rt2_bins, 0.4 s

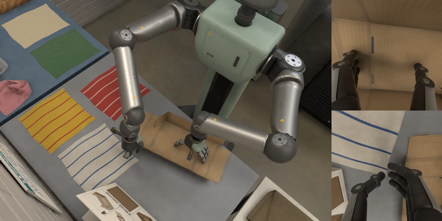R 597 -100 61, 0 0 -100, -98 -21 0, 7, tips 0 -13 145, 23 11 147, 0 11 146, -23 11 147. L 408 101 17, 1 1 -100, 23 -97 -1, 126, tips 0 76 145, 23 -74 147, 0 -74 147, -23 -74 147. Base. Camera 917 223 1202, -44 -25 -86, -61 78 8

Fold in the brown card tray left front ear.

0 127 128 119 128 128 128 241 128 128 128 128 128 128 128 128 128 128 128 128 128 128 128 128 128 128 18 128 128 128 128 128 128 128 128 128 128 128 128 128 128 128
